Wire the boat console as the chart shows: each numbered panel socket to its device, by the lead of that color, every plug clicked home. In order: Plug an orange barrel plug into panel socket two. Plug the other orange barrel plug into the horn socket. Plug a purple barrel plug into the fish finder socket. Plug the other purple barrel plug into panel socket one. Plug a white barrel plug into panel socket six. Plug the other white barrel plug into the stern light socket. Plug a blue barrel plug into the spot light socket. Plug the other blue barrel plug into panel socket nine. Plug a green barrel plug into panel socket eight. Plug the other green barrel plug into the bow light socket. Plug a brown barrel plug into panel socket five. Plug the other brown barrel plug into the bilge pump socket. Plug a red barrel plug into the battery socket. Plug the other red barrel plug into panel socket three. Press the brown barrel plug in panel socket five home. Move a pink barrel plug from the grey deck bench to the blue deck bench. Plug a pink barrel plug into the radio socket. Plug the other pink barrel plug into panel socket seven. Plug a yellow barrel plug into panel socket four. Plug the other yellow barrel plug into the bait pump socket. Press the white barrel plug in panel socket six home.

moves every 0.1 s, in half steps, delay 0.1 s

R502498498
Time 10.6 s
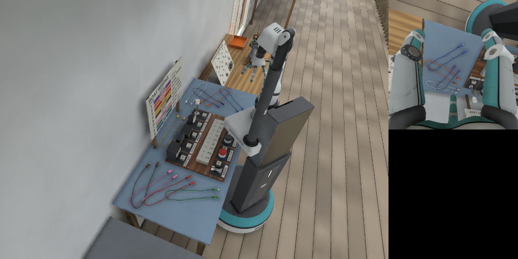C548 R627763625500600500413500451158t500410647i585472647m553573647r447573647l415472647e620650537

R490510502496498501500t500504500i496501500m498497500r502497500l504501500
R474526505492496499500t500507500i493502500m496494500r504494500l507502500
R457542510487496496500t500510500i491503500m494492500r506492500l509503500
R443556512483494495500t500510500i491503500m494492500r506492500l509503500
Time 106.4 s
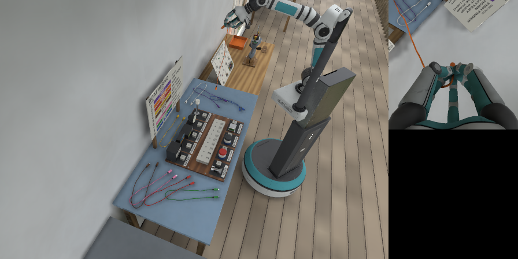C548 R562675631429569513437429530001t500492643i508497644m504507644r495508645l491497645e702661601

hold
hold
hold
hold
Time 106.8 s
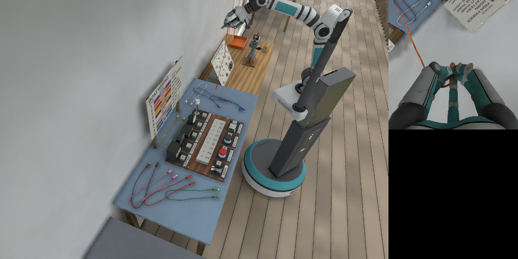C548 R562675631429569513437429530001t500492643i508497644m504507644r495508645l491497645e702661601

hold
hold
hold
R528498489
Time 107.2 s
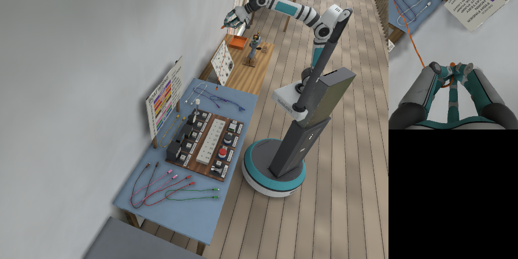C548 R562675631429569513437429530001t500492643i508497644m504507644r495508645l491497645e702661601

R555498478500500498500
R566496474
R564502474500498498500
R560508473
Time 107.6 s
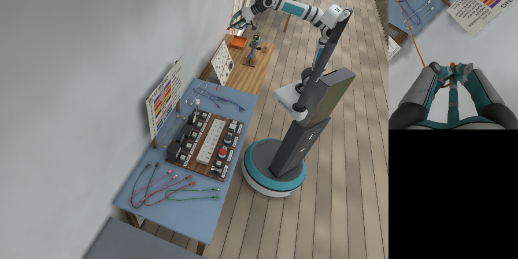C548 R572675627429569513436429530001t500492643i508497644m504507644r495508645l491497645e711660599

R558512473497498496500
R555520476497498496500
R551528477499498494500
R539538479499498492500
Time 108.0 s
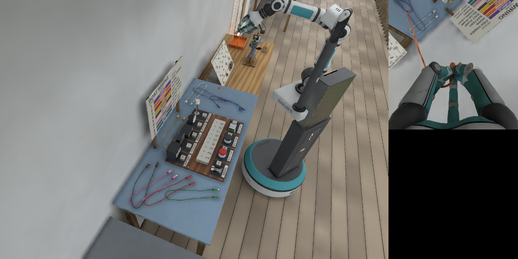C548 R586680621431571511434431530001t500492643i508497644m504507644r495508645l491497645e726660596

R523550484496498491500
R508558486496498489500
R497560486497496486500
R490564479497494484500
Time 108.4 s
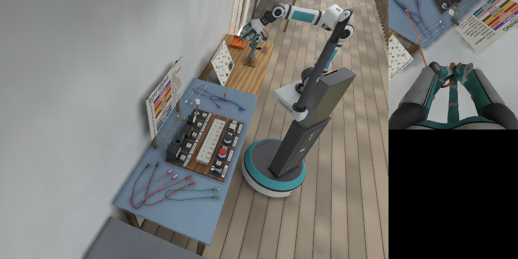C548 R588691617436576508429436530001t500492643i508497644m504507644r495508645l491497645e728660596

R487568472497494484500
R483576460497492484500
R479580451497490482500
R473590442498488480500
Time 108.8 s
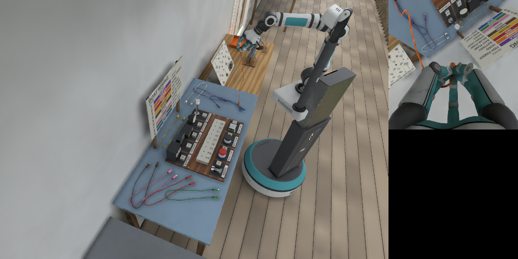C548 R585708610445584504420446527001t500492643i508497644m504507644r495508645l491497645e722659597

R468598435498486480500
R467602431498484480500
R467602431498484480500
R469602430498486480500
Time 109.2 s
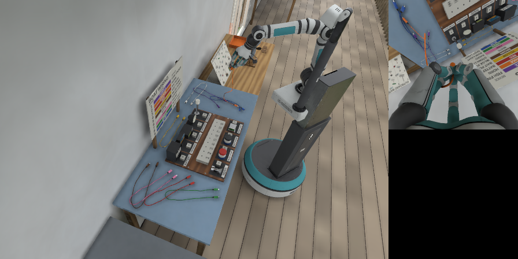C548 R578730595459591498410460518001t500492643i508497644m504507644r495508645l491497645e707660597

R469604430501488482500
R469604432501488484500
R470596436501488486500
R483558460501492492500
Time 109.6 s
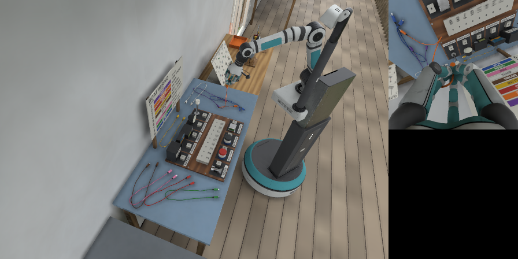C548 R570754579473596496404474509001t500492643i508497644m504507644r495508645l491497645e688665594

R498518488
R506496501498500500500
R505496503
hold
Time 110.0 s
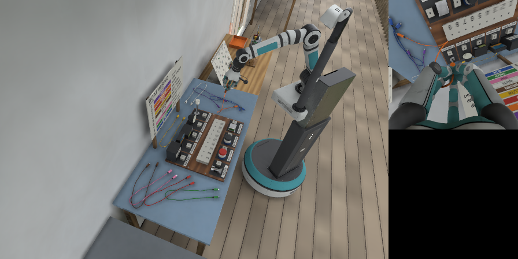C548 R569759576476597495403476507001t500492643i508497644m504507644r495508645l491497645e681667592

hold
hold
R502498500
R500498500
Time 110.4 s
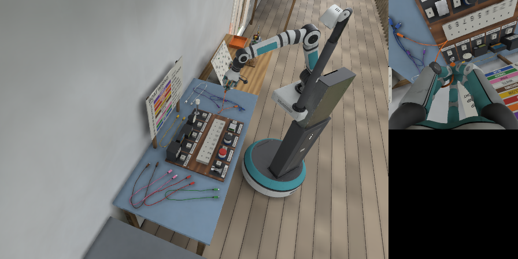C548 R569759576476597495403476507001t500492643i508497644m504507644r495508645l491497645e681668592

hold
hold
hold
hold
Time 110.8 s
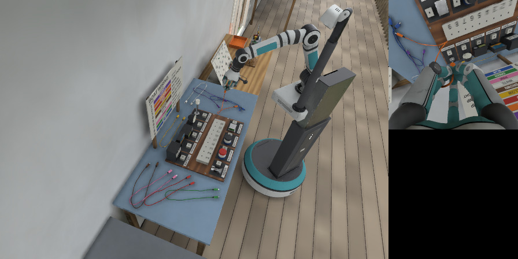C548 R569759576476597495403476507001t500492643i508497644m504507644r495508645l491497645e681668592

hold
hold
B497504500
B492510500
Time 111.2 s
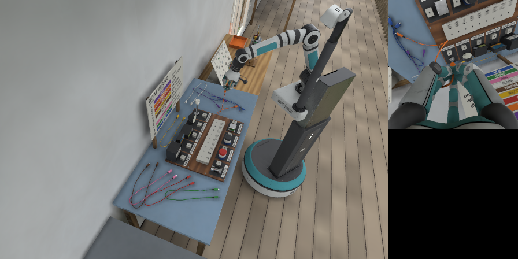C548 R568759576476597495403476507001t500492643i508497644m504507644r495508645l491497645e680668592

B487516500
B483521500
B479526500
B476530500
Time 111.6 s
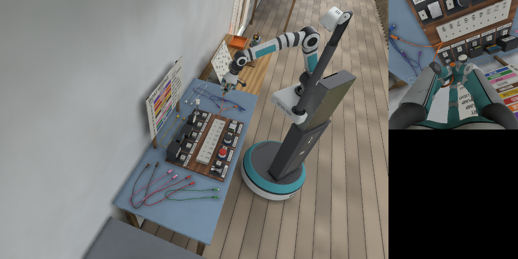C548 R565759567476597495403476507001t500492643i508497644m504507644r495508645l491497645e677668585

B474532500
B472534500
B471535500
B472535500
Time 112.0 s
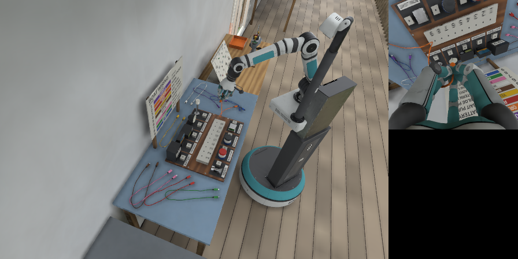C548 R557759547476597495403476507001t500492643i508497644m504507644r495508645l491497645e669668563

B473534501
B475531501
B478527500
B481523500
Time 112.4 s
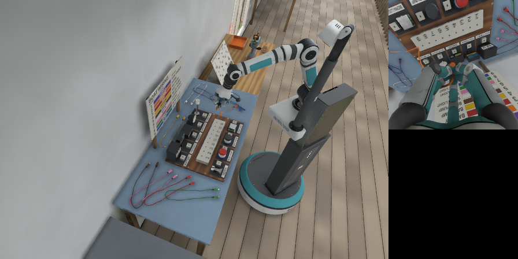C548 R550759530476597495403476507001t500492643i508497644m504507644r495508645l491497645e663668547

B485518500
B491512500
B496506500
hold
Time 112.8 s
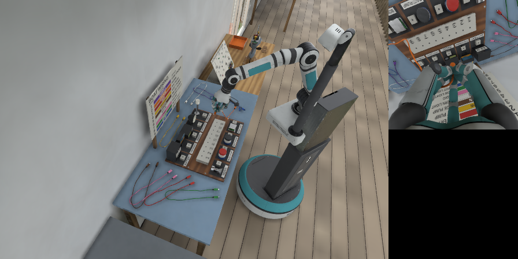C548 R548759523476597495403476507001t500492643i508497644m504507644r495508645l491497645e660668541

hold
hold
hold
hold
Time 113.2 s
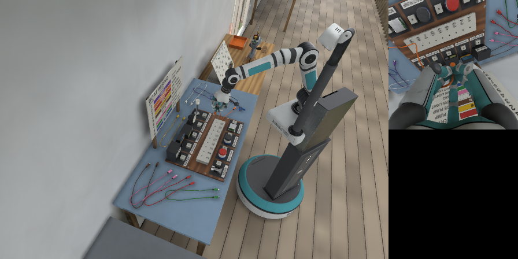C548 R548759524476597495403476507001t500492643i508497644m504507644r495508645l491497645e660668540

hold
hold
hold
hold
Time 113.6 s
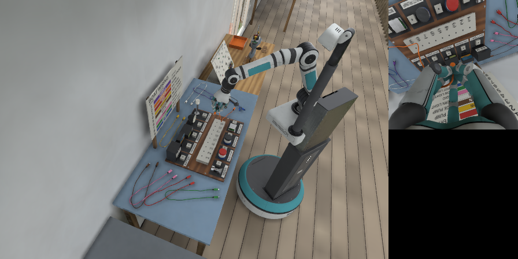C548 R548759524476597495403476507001t500492643i508497644m504507644r495508645l491497645e660668540

hold
R490502479496512501500
R476506458492524499500
R468508445489534498500
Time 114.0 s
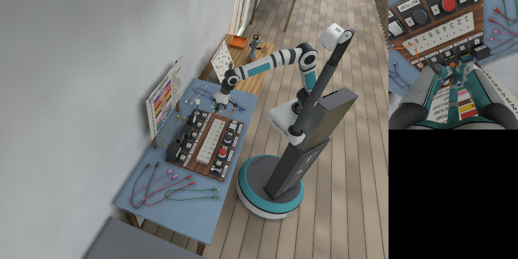C548 R546759520476597494404477513001t500492643i508497644m504507644r495508645l491497645e659668540

R467508441487542498500
R470514445487546498500
R473522450487546496500
R479532461487546494500
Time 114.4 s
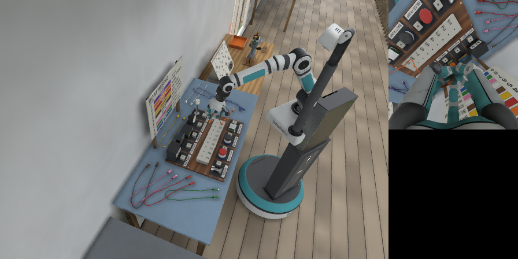C548 R538763508476597494413482545001t500492643i508497644m504507644r495508645l491497645e650673535

R485540472488546492500
R488544480490548492500
R491546485492548491500
R496546489492546491500
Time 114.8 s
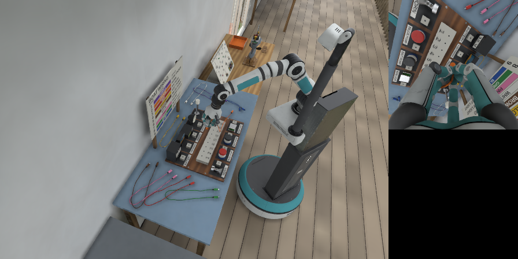C548 R534772502480598494434491574001t500492643i508497644m504507644r495508645l491497645e642679531

R496546491492546491500
R499548492494548491500
R499548494495548493500
R497548496495548493500
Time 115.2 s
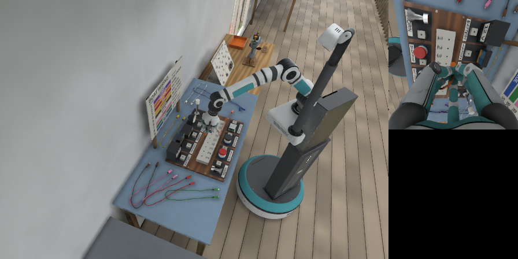C548 R533783500486599495464499593000t500492643i507497644m505506643r497507644l493496644e636685529

R499550496496548491500
R499554496496548491500
R500556498499548492500
R500558500499548492500
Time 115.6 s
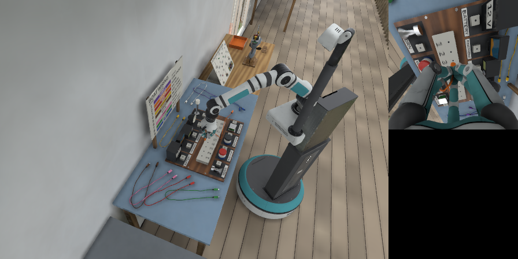C548 R533795499491600497501503600000t500492643i506497644m505505643r497507644l492497644e630692527

R502562498499546492500
R500566498501538492500
R502566500501528494500
R502558500501516496500
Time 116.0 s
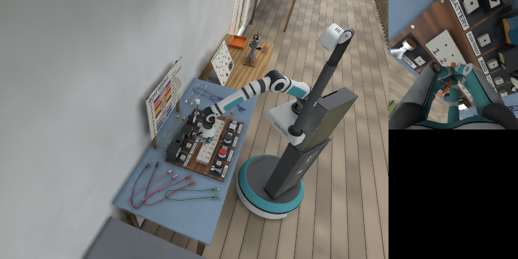C548 R532810498497600499532502595000t500492643i506497644m505505643r497507644l492497644e624702525

R502544500501506496500
R502524500
hold
hold
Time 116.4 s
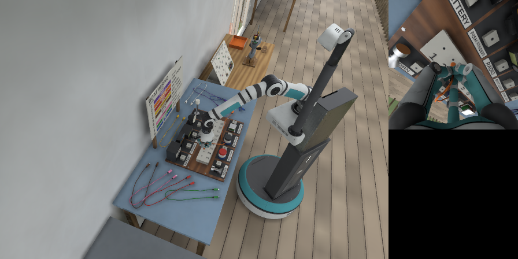C548 R532818498500600500537500593000t500492643i506497644m505505643r497507644l492497644e620708523

R504498501
hold
hold
hold
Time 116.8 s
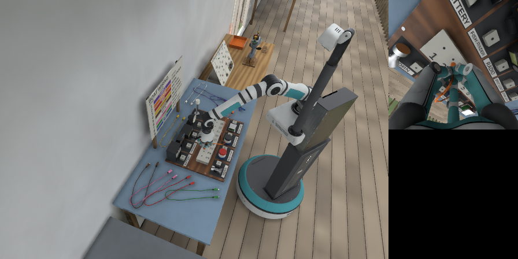C548 R533818498500600500537500593000t500492643i506497644m505505643r497507644l492497644e621708523

hold
hold
hold
R502504500
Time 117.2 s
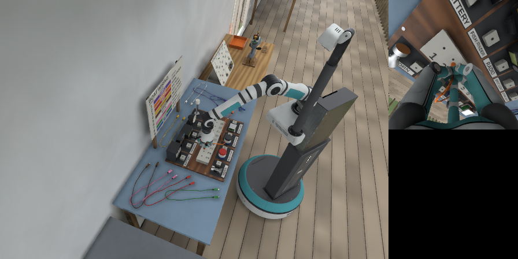C548 R533818498500600500537500593000t500492643i506497644m505505643r497507644l492497644e621708523

R502512500
R504516501
R504514501
R504512501
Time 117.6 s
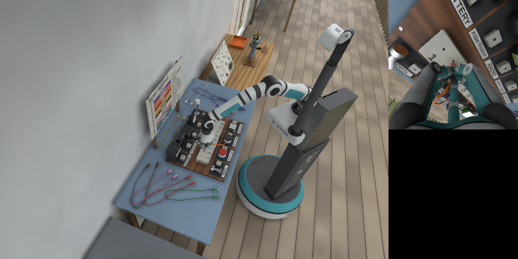C548 R533821498500600500537500593000t500492643i507497644m505505643r498507644l492497644e620710523

R504508501
R504508501
R502506502
R500508500
